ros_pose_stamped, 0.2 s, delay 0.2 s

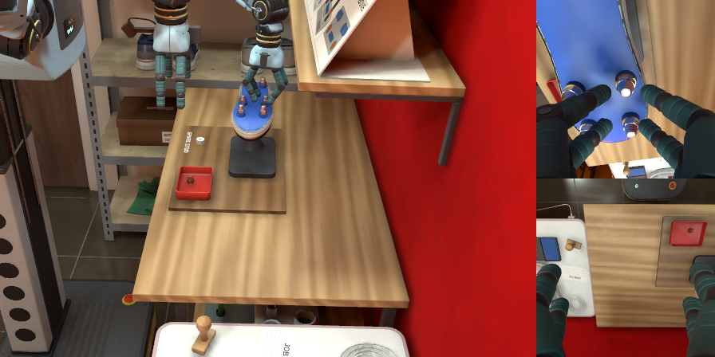R 359 -200 418, 0 0 -100, 0 100 0, 112, tips 19 -66 131, 19 66 131, -19 66 131, -19 -66 131. L 547 108 248, -3 -9 -100, 97 -24 0, 25, tips 19 21 131, 19 -21 131, -19 -21 131, -19 21 131. Base. Camera 496 -1264 940, 4 82 -57, 100 -2 5
right_pose: {position: {x: 0.3594, y: -0.2000, z: 0.4183}, orientation: {x: 0.000, y: -1.000, z: -0.001, w: 0.001}}
right_gripper: {position: 0.1117}
right_thumb: {thumb_x: 0.0186, thumb_y: -0.0658, thumb_z: 0.1312}
right_index: {index_x: 0.0186, index_y: 0.0657, index_z: 0.1312}
right_middle: {middle_x: -0.0186, middle_y: 0.0657, middle_z: 0.1312}
right_ring: {ring_x: -0.0186, ring_y: -0.0657, ring_z: 0.1312}
left_pose: {position: {x: 0.5471, y: 0.1081, z: 0.2482}, orientation: {x: 0.785, y: 0.617, z: -0.039, w: 0.028}}
left_gripper: {position: 0.0251}
left_thumb: {thumb_x: 0.0191, thumb_y: 0.0207, thumb_z: 0.1308}
left_index: {index_x: 0.0186, index_y: -0.0206, index_z: 0.1310}
left_middle: {middle_x: -0.0186, middle_y: -0.0208, middle_z: 0.1309}
left_ring: {ring_x: -0.0186, ring_y: 0.0208, ring_z: 0.1308}
base: {forward: 0.0000, left: 0.0000, turn_left: 0.000}

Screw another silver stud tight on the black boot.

right_pose: {position: {x: 0.3592, y: -0.2001, z: 0.4183}, orientation: {x: 0.000, y: -1.000, z: -0.001, w: 0.000}}
left_pose: {position: {x: 0.5634, y: 0.1122, z: 0.2479}, orientation: {x: 0.392, y: 0.919, z: -0.019, w: 0.043}}
left_gripper: {position: 0.0250}
left_index: {index_x: 0.0186, index_y: -0.0207, index_z: 0.1310}
left_middle: {middle_x: -0.0186, middle_y: -0.0201, middle_z: 0.1314}
left_ring: {ring_x: -0.0186, ring_y: 0.0203, ring_z: 0.1312}
base: {forward: -0.0001, left: -0.0001, turn_left: 0.000}
